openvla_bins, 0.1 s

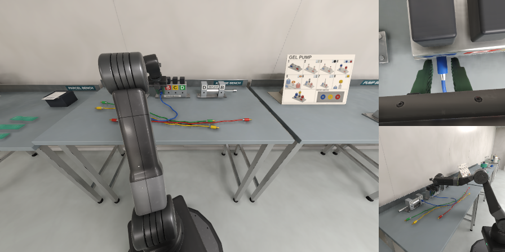R -191 -229 849, 0 41 91, 100 1 -1, 27. Base. Camera 416, 0 -77 -63

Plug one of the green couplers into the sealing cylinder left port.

130 126 121 129 133 132 63 128 128 128
